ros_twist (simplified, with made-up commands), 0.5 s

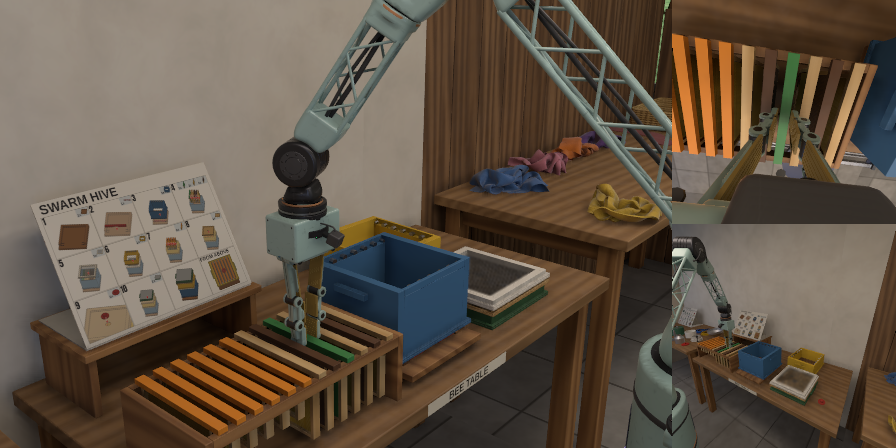R 675 323 179, 0 0 -100, 1 -100 0, 25. Base. Camera -290 1264 874, 64 -69 -34, -73 -68 -1

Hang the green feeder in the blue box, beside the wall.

twist: {linear: {x: 0.001, y: 0.000, z: 0.008}, angular: {x: 0.00, y: 0.00, z: 0.00}}
gripper: {position: 0.000}
cmd_vel: {linear: {x: 0.000, y: 0.000}, angular: {z: 0.000}}
